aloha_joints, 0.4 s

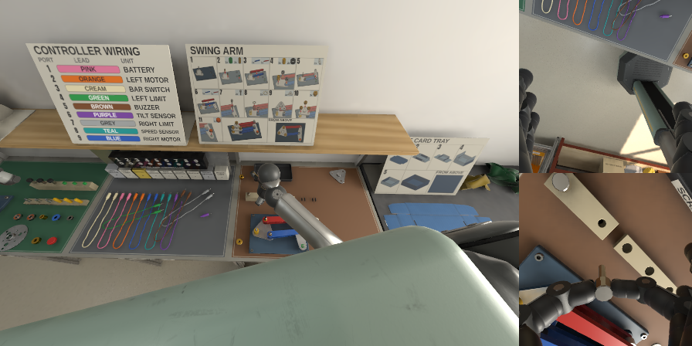R joints 3 9 -31 105 28 -99 58, 460 -126 894, 12 -4 -99, 58 -81 10, 10, tips 0 -17 128, 23 79 145, 0 11 130, -23 78 145. L joints 9 139 6 117 -77 50 -148, 362 429 1380, 0 0 -100, 0 -100 0, 126, tips 0 76 145, 23 -74 147, 0 -74 147, -23 -74 147. Torso joints 901. Base. Head -13 56. Camera 124 -13 1615, 54 -13 -83, -22 -97 0
[0.163, 2.425, 0.097, 2.049, -1.346, 0.870, -2.588, 1.00, 0.000, 0.076, 0.145, 0.023, -0.074, 0.147, 0.000, -0.074, 0.147, -0.023, -0.074, 0.147, 0.059, 0.161, -0.547, 1.831, 0.495, -1.729, 1.016, 0.08, 0.000, -0.017, 0.128, 0.023, 0.079, 0.145, 0.000, 0.011, 0.130, -0.023, 0.078, 0.145, 0.901, 0.000, 0.000, 0.000, -0.227, 0.976]

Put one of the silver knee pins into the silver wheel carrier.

[0.159, 2.424, 0.096, 2.046, -1.345, 0.868, -2.590, 1.00, 0.000, 0.076, 0.145, 0.023, -0.074, 0.147, 0.000, -0.074, 0.147, -0.023, -0.074, 0.147, -0.223, 0.348, -0.512, 2.169, 0.547, -1.752, 1.006, 0.00, 0.000, -0.008, 0.124, 0.023, 0.078, 0.145, 0.000, -0.001, 0.122, -0.023, 0.078, 0.145, 0.901, 0.000, 0.000, 0.000, -0.225, 0.976]
